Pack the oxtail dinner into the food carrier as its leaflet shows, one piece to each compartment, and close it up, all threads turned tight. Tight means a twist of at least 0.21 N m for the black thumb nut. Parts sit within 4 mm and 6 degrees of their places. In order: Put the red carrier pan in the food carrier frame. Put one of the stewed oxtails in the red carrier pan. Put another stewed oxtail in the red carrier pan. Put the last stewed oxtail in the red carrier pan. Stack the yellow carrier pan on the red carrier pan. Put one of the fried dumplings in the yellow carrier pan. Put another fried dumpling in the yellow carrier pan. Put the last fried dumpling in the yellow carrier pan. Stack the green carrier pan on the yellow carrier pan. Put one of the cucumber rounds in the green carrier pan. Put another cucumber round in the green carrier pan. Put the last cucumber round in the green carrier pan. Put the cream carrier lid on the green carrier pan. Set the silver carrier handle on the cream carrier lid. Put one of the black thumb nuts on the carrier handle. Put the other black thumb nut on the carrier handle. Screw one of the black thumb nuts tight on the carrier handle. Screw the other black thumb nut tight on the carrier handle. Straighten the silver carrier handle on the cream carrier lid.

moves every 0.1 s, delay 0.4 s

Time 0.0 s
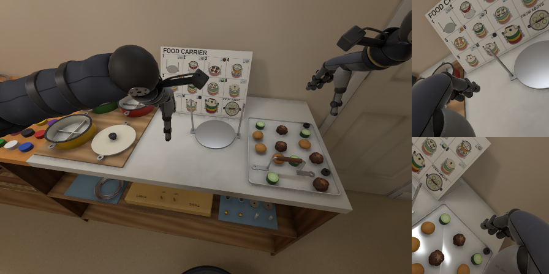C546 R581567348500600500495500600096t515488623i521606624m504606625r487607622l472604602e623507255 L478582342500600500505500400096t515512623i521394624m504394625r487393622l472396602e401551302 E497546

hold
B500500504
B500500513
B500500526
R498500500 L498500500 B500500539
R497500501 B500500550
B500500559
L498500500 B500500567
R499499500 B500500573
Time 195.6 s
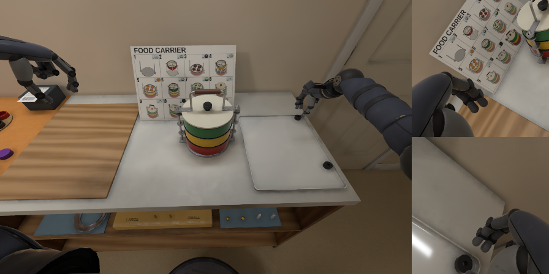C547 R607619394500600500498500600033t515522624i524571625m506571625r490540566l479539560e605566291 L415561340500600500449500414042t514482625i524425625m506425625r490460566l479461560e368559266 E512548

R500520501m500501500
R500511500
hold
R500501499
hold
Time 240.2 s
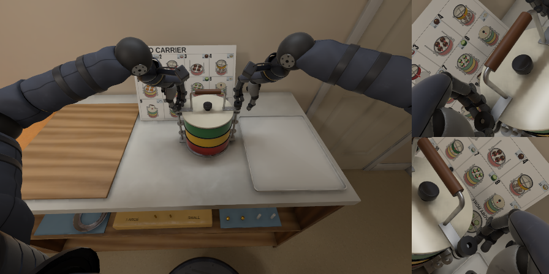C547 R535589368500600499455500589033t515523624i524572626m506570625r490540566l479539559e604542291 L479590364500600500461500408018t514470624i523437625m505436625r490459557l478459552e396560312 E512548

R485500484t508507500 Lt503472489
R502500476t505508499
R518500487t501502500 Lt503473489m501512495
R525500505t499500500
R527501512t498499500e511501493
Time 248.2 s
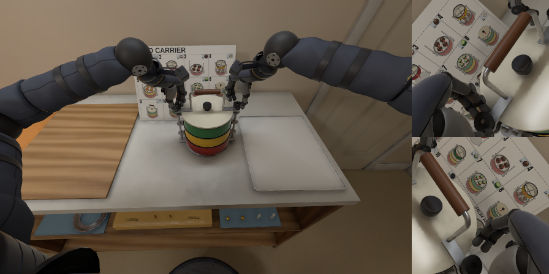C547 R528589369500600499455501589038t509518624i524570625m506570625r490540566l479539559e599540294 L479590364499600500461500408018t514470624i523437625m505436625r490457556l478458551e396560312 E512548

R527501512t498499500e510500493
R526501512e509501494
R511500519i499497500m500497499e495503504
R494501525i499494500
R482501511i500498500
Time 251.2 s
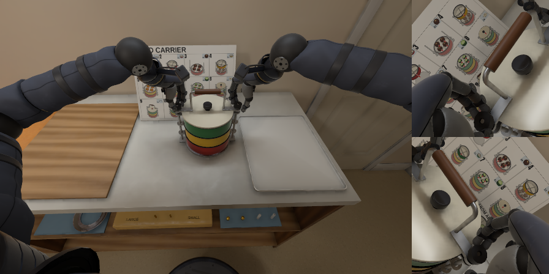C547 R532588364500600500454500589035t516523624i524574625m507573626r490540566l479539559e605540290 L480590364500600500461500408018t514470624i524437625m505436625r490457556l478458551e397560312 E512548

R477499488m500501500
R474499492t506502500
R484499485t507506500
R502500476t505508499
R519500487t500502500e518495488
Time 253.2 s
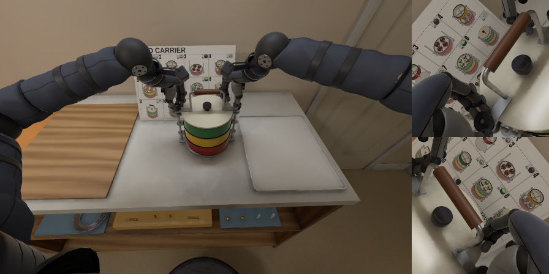C547 R524589367500600499454501589035t515521625i524571625m507570625r490540566l479539559e598540295 L480590364500600500461500408018t514469624i524437625m505436625r490457556l478458551e397560312 E512548

hold
R500500500
R500500500500499500500t500499500i500501500m500501500 L500500501500499500500t503479493i498511497m500509497
R500501500500495500500 L500500501500495500500t501493498i499504499m500503499
R500502501500490500500 L499501501500490500500t500501500i500499500m500499500
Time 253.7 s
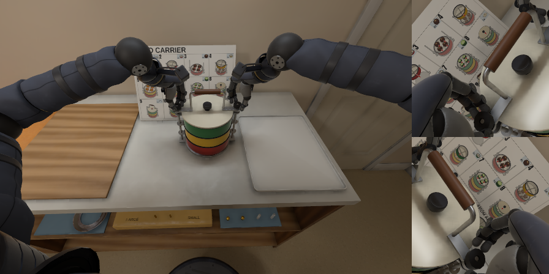C547 R530589366500600499455500589032t516523625i524571625m507570625r490540566l479539559e602539292 L480590364500600500461500408018t514469624i524437625m505436625r490457556l478458551e397560312 E512548

R500502501500483500500 L500501501500480500500t500502500i500498500m500498500
R500501500500478500500 L500501500500471501500t500502500i500496500m500497500
R500500501500476500500 L500501500500468500500t500503500i500496500m500496500
R500500500500477500500 L500500500500468500500t501507500i500493500m500495500r500502504l501502504e523495515
R500500500500485500500 L500500500499467500500t502506500i500496500m501496500r500501504l500501503
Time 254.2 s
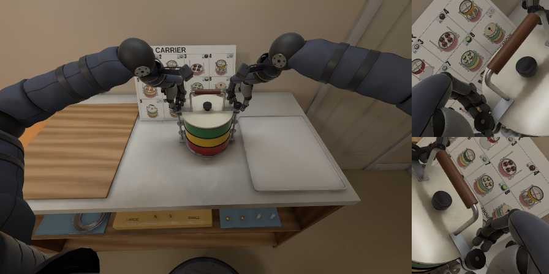C547 R530589366500600500445500584034t515522625i524571625m507571625r490540566l479539559e603541292 L479590364500600500471500404021t514472624i524436625m505435625r490457556l478458551e397560313 E512548

R500500500 L501499500500469501500t501503500r500502507l501502505e525486515
R500501499500499500500 L501500499500481501500t501500500l500500503
Lm500499500r500501505l500500503
Lr500500502l500500502
R499499500 L499500500500500500500r500500502
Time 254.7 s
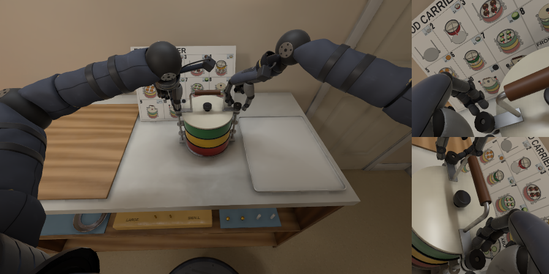C547 R530590366500600499420501560034t515522625i524571625m507571625r490540566l479539559e602548294 L479591364501600500530499405035t514479624i524429625m506429625r490459560l478460554e408559320 E512548

Rt500505500i500496500m500495500 L500500500t500496500i500504500m500504500l501501502
Rt500511500i500489500m500489500 Lt500488500i500511500m500512500
Rt500511498i499495499m500495498l500500499 Lt501490498i499504499m500504498r500500499l501500500
Rt499500500i500498500m500497500l500500501 Lt500499500i499502500m500502500r501500500l500500501
Rt501510497i499495499m499494498l501500500 Lt501491498i499505499m500506498l501500500
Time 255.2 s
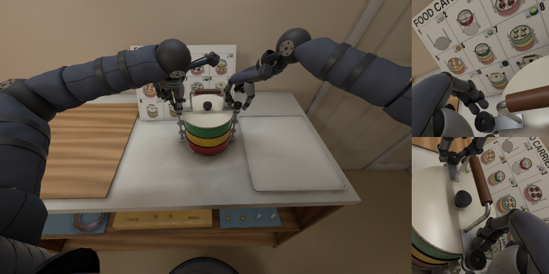C547 R530589366500600499419501559034t515522625i524571625m507571625r490540566l479539559e602547294 L479589364500600500541500409035t515478624i524429625m506428625r490460565l478461558e412556322 E512548

Rt503526491i498485496m499485495r500500498l500501498 Lt502475491i498515496m499515495r500499498l500500498
R500500500t505541481i497479492m499479490r500500497l501500497 Lt505461482i497521492m499521491r500500497l501500497
Rt505543478i497479491r500500497l501500497 Lt505459479i497521491m499520490
R500500500500503500500t505542479m499480490r500500497l501501498 L500500500500502500500m500520490r500500497l501499497
R500500500500515500500t505540480i497480492m498481490r500500497l501500498e504488496 L500500500500515500500t505460480
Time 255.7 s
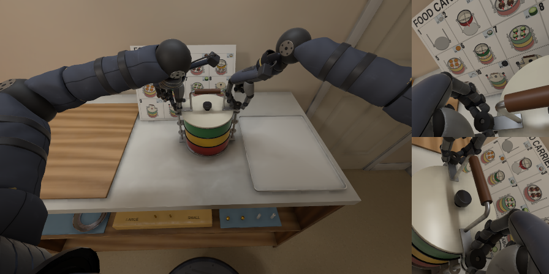C547 R530589366500600499419501559021t515528624i524564625m506564625r490540566l479539559e602547294 L479590364500600500541500409021t515471624i524436625m506435625r491460566l479461559e412556322 E512548

R500500500500528500500t505537483i497482493m498482492l500500498 L500499500500529500500t505462481i496520492m499519491r499500497l500500498
R500500500500534500500t505533485i497484494m499484492r500500497l500500498 L500500500500535500500t505464483i496518494m497518492r499500497l500500498
R500500501500535500500t505530488i497486495m501486494l500500498 L500500500500536500500t505467486i496516495m498516493l500500498
R500500501500535500500t505527489i497487495m500486494r500501497l500501498 L500500500500536499500t503470488i497516495m500515494r500499497l500499498e475501482
R500500500500536500500t505526491i497488496m500487495l500501498 L500500500500536499500t502472489i497515495m499514494
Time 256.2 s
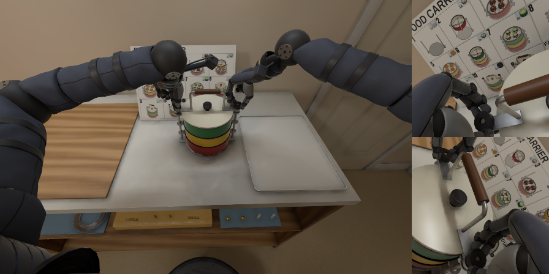C547 R530590366500600499429501571017t514530624i525562625m505562625r490540561l479540555e602546293 L479590364500600500527500404018t514470624i525438625m509436625r491460561l479460555e410556321 E512548

R500500500500536500500t505525491i497489496m500488495e480482506 L500500500500536500500t501475491i498514495m499513495l500499499
R500500500500533500500t506524492r500501499l500501499 L501500500500534500500t500477491i498513495m500511495r500499499l500499499
R501500500500521500500t507524492 L501499500500522499500t500477492
Rr499501499 Lt499477492i497512496m501510496r500499499
R501499500500502500500t509526490r499501499 Lt499474490i497513495m500511495r500499499
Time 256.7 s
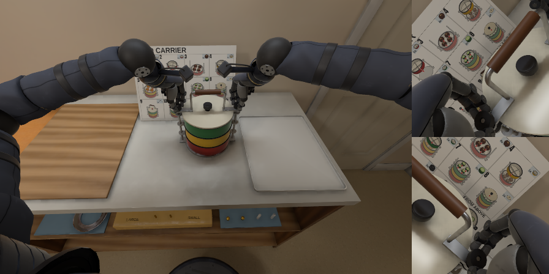C547 R530590366499600500487500599018t513530624i525562625m506563625r490541557l478541552e600536293 L480590364500600500461500408018t517470624i524437626m505437625r490459557l479459552e397557313 E512548

Rt510527490i498488496m499487494 Lt499472489i497514495m500512495
Rt510528490m499486494
R501500500500499500500t508523493i498490497m499489496 L501499500500499500500t499477492i498511496m500510496
R501500500500495500500t502508498i499497499m500496499 L501500500500495501500t499492498i500504499m500503499
R501500500500490500500t499499500i500501500m500501500 L501500499500490501500t500501500i500499500m500499500
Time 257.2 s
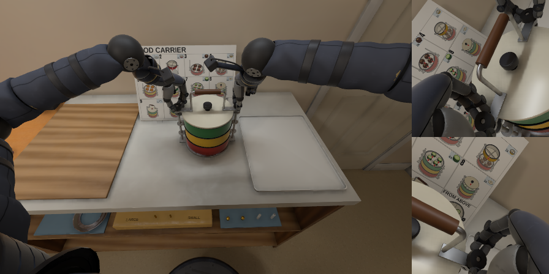C547 R530589366500600500512500599018t512529624i524562625m507563625r490542556l478541551e594532295 L479590364500600500439500421018t517470624i524437625m505438625r490458556l478459551e394558310 E512548

R501500500499482500500t499498500i500502500m500502500 L501500500500481500500t500502500i500498500m500498500
R500500499499474500500t499497500i500503500m500504500 L500500500500472500500t501503500i500497500m500497500
R500500499500470500500t500496500i500504500m500504500e516508493 L500500500500468500500t501504500i500496500m500496500e514494512
R500500500501470500500t502495500i499507500m500508500r500499504l500499501 L500500500500467500500t500506500i500493500m501494500r500500503l500500503
R500499500500470501500i499505500m500505500l501498505 L500499500500467501500t499504500i500495500m501495500r500501504l500501503
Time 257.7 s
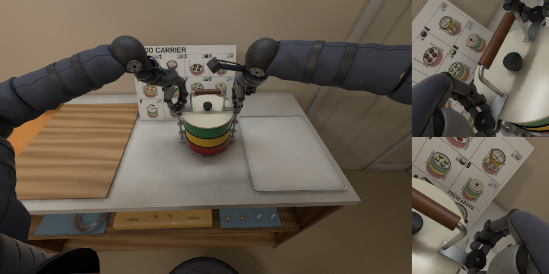C547 R530589366500600500501500600022t512527624i525564625m507564626r490542556l478541551e595533294 L480590364500600500448500414021t516472624i524436625m505436625r490458556l478459551e395558310 E512548

R500500500500470501500t502498500r500500505l500499504 L500500500500467501500t498502500r500502507l501502506
R501500501500470500500i500501500r500499505l500499503 L501500500500468500500r500500504
R501500500500472500500t501500500r500500503l500500502e500512502 L501500500500470500500r500500504l500500503e524492514
R500500499500482500500t501500500r500500502e499510502 L500500500500481501500l500500502
R499500499501493500500r500500502l501500502 L499499499500493501500r500500502
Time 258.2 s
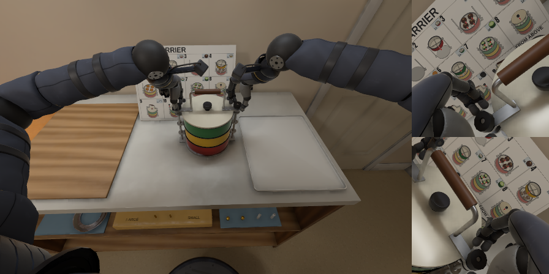C547 R530589366500600499448501586035t513522624i524571625m507572626r490541560l478540554e602538292 L479590364500600500505500400034t516478624i524428625m506429625r490458559l478459554e402556317 E512548

Rr500499503 L499500499r500500502
R499499500500500500500r500500502l501500502 Lr500501501l500500501
Rr500499501 Lr500501501
Rl500500501
hold
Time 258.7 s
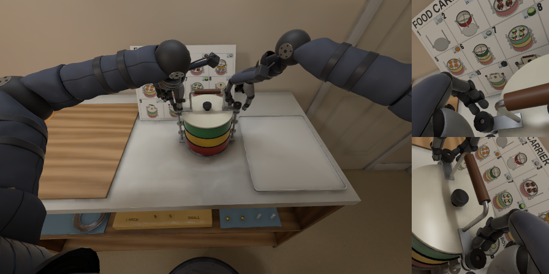C547 R530589366500600500423500564035t515522624i524572625m507572626r490541564l478539557e602545293 L479590364500600500540500408035t515478624i524428625m506429625r490459565l479461559e412554322 E512548

hold
Rt500508500i500492500m500491499 Lt500492500i500508500m500509500
Rt501504500i500497500m500497499 Lt500496500i499502500m500502500
Rt502517496i499492498m499491497r500501498l501500499 Lt501482496i498509498m500508497r500500498l501500498
Rt500499500i500495500m500495500r500501500l501500501 Lt500496500i500505500m500505500r499500500l501500500
Ri500497501m500497501 Lt500503501i501503501m500504501r500500501
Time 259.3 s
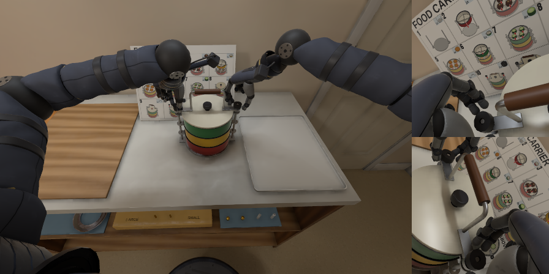C547 R530589366500600500423500564035t515522624i524572625m507572626r490540566l478539559e602545293 L479590364500600500539500408035t515478624i524428625m506429625r490460566l478460559e412554322 E512548

Rt501509498i499497499m500498499l500499500 Lt501488496i500505498m500505498r500499500l500501500
Rt503528490i498491496m499491495r500500497l500500497 Lt503470488i498512495m499511494r500500497l500500497
Rt505541481i498483493m499484492 Lt505459479i497518492m499516490
R500500500500507500500t505540481i498482493m499484492r500500497 L500499500500508500500m499516492r500500497
R499499500500519500500t505539481i497479492m500482492r500500497l501501498 L499499501500522500500t506461480i497521492m500518491r500500497l501499498
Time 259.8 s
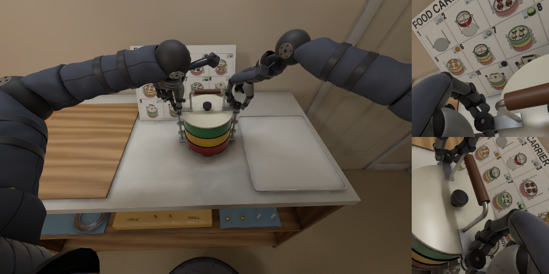C547 R530589366500600500423500564023t515526624i524564626m506564625r490541566l479539560e602545293 L479590364500600500540501408022t515473625i524435626m506436626r490460566l479461559e412554322 E512548

R499499501500528500500m500481491l501501498 L499499501500531500500l501499498e473500485
R500500501500532500500r500500497l501501498 L499499501500535499500r500500497l500499498
R500500501500532500500t511538481i497482493m499481491r500500497l500500498 L501499501500536499500t501462481l500500498
R501499501500532500500t514537483i497485494m499482492l500500498 L502499501500536500500t499463482i495519493m500515493r500499497l500500498
R501499501500532500500t515535484i497487495m500483492r500501497l500500498e484482504 L502499501500535500500t498465483l500499498
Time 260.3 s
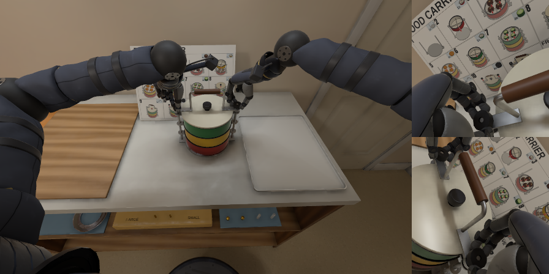C547 R530589366500600499432501573017t513531623i524563624m505563624r490541562l479540556e603543292 L479590364499600500525500403017t516468623i525436624m505437624r490460562l479460556e408555320 E512548

R501500501500531500500t515533486m500484493l500501498 L502499501501535499500
R501499501500524500500t516532487i497488496 L502499500501528499500t497466484i497519493m500513494r500499498l500499499
R501499500500513500500t516531488i497489496m498485494r500501499l500501499 L502499500t495467484i498519493
Rt517530488 L503499500500504500500t493468485r499499499l500500499
Rt518529489i497490496m499486494r500501499 Lm502511495r499499499
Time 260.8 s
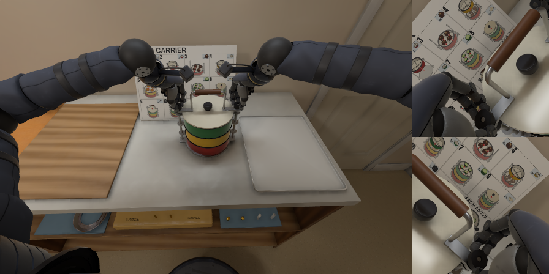C547 R530590366500600499484501599016t507531623i524561624m506564624r490541558l479540553e599534293 L479590364499600499462499408016t521468623i523435625m505439624r490459558l479459552e397556312 E512548

Rt518528489 Lt492468485i498518493
Lt491469486m501511495
L501500500500500500500
Lt490469486i497517494m500510495
hold
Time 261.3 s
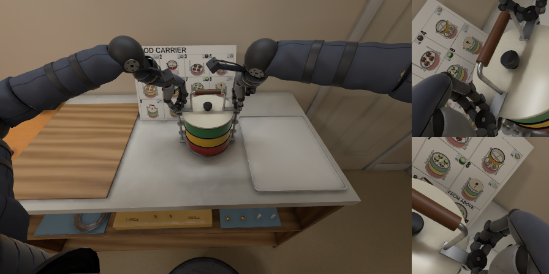C547 R530590366500600500505500600017t509530623i524562624m506564625r490542556l478542551e595532294 L479590364500600500440500420016t522468623i524435625m504440624r490458556l478458551e394557310 E512548

Rt517528489
L500500500
Lt490469486m501511495
hold
Lt489469486
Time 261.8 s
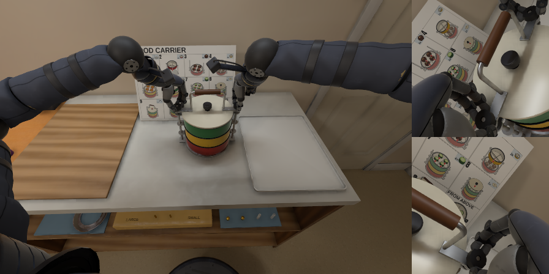C547 R530590366499600500505500600018t511530623i523563625m506564625r490542556l478542551e595532294 L479590365500600501440500420016t521469624i524436625m505439624r490457556l478458551e393557310 E512548

Rt514527490m499487495 Lt492470487i497516495m500511495
Rt508513496i499494498m499494497 Lt494485495i498508498m500505498
Rt500499500i500501500m501500500 Lt501500500i500499500m500501500
Rt500498500i500502500m500502500 Lt501501500i500499500m500499500
R500500500t501498500i500503500m500503500 Lt501502500i500498500m500497500
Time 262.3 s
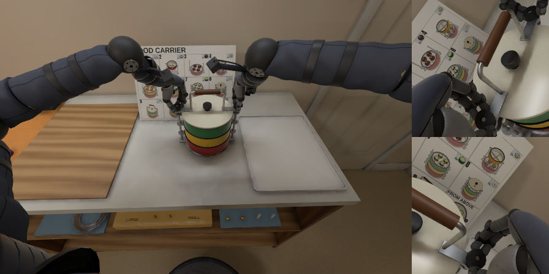C547 R530590366499600500505500600018t512530624i523563625m506564624r490542556l478542551e595532294 L479590364500600501441500420017t519469624i524435625m505439624r490457556l478458551e393557309 E512548

Rt501497500i500504500m500504500 Lt500503500i500497500m500496500
R500500500t502492500i500508500m500508500r500499502l500499502 Lt498509500i500491500m501490500r500501502l500501502
Rt503493500i500506500m500506500r500499504l501497503 Lt496509500m501490500r500501503l500501503
Rr500497505l501498505 Lt496506500i499497500m501494500r500502507l501503504
Rt502499501m500501501r500499506l500499503 Lt497501500m501498501l501501505
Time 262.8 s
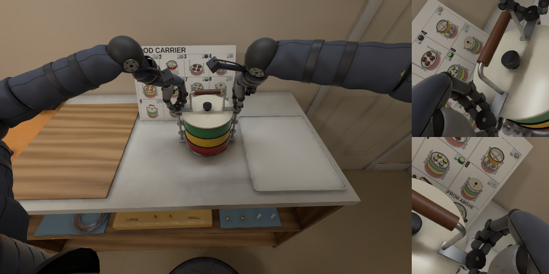C547 R530590366499600500506500600023t511527624i524565625m506566625r490542556l478542551e595531294 L479590365500600501440500420021t521471624i524433625m505437624r490457556l478458551e393557309 E512548

Rl500500502 Lt498500500r500500504
Rr500501503l500500502 Lr500499503l501500503
Rt500501500i500501501r500500502 Lr500500502l500500502
Rr500500502l500500502 Lr500500502l500500502
hold
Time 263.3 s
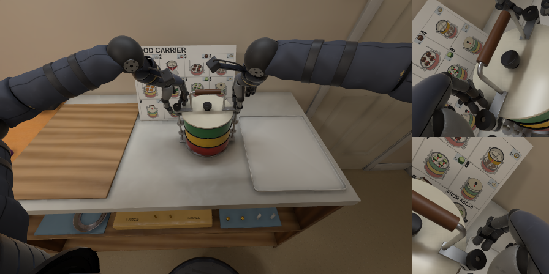C547 R530590366499600500506500600038t515519624i524572625m506573625r490540562l479539556e594532294 L479590364500600501440500420039t517480624i524426625m506427625r490460562l478461555e393557309 E512548

Rt500502500i500498500m500499500l500500502 Lm500501500r500500501
R500500500500497500500 L501499500500497500500t500497500i500501500m500502499
R500500500500492500500t500501500 L502499500500493500500t500490498i500505499m500505498r500500498l501500498
R500500500500483500500 L503499499500483500500t500496500i500502500m500502500r500501500l501500500
R500500499500472500500 L502500499499470500500t500491498i500505499m500505499r500500498l501500498
R501500499500466500500 L501500499500463500500t499505501i500498501m500498501r500500501l500500501
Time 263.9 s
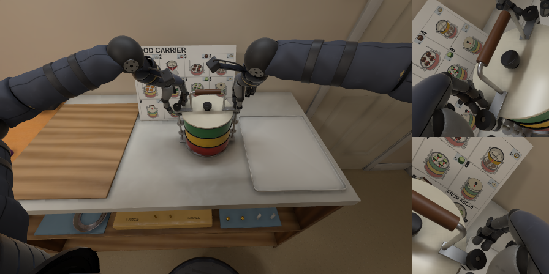C547 R530590366500600500506500600036t515521625i524573626m506573626r490540566l478539559e594532294 L479590365500600500441500420038t515480624i523427625m507427625r490459566l478461559e393557309 E512548

R501500500500464500500e513514496 L501500500500461500500r500500501
R501500501500464500500 L501500500500461500500t500507502
R501499501500464501500 L500500501500461501500t500503501e529494520
R500500500500473501500 L500500501500471501500
R500500500501487500500 L500500500500487501500t500499500
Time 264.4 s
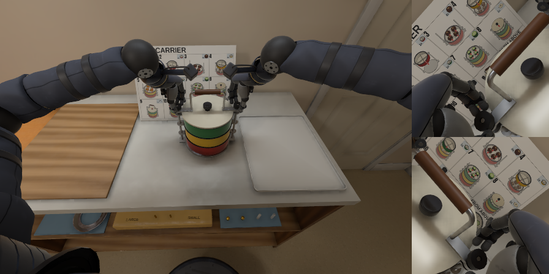C547 R530590366500600499462501592035t515522625i524572626m506572626r490540566l478539560e600536292 L479590364500600500484500401029t515474623i524430625m507431625r490460565l479461559e398557314 E512548

hold
hold
hold
hold
hold
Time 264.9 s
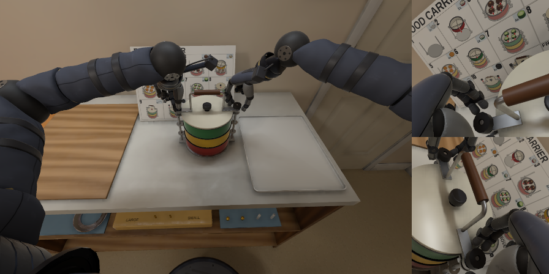C547 R530590366500600500425500566035t515522625i524572626m506572626r490540566l478539560e602544293 L479590364500600500531500405035t515479625i523428626m507429625r490460566l479461559e409555321 E512548

R502501500 L501500500
hold
hold
Rt500501500i500498500m500499500 Lt500498500i500502500m500501500
Rt500510500i500490500m500490500 Lt500490500i500510500m500509500
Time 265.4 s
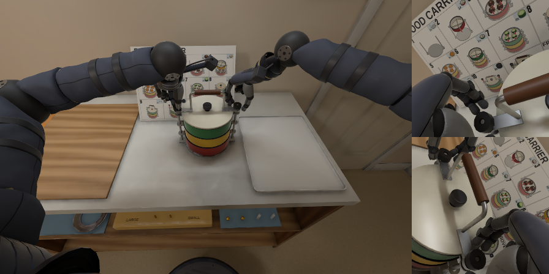C547 R530590366500600500425500566035t515522625i524572626m506572626r490540566l478539560e602544293 L479590364500600500531500405035t515478625i523428626m507429625r490460566l479461559e409555321 E512548

Rt500506499i500497499m500497499 Lt501493498i500504499m500503499
Rt502521494i499490497m499490496r500500498l501500498 Lt502479494i499511497m499510497r500500498l500500498
Rt500500499i500499500m500495500r499500500l501500500 Lt500499500i500504500m500501500r500500501l501500500
Rt500498500i500502500m500497501 Lt501484496i499509498m500509498r500500499l500500499
Rt501513497i499495499m500497499r499500500l500501500 Lt504468487i498516495m499516494r500500497l500500498
Rt504531488i498487495m499490494r500500497l500500498 Lt506458478i497520491m499520490r500500497l501500497
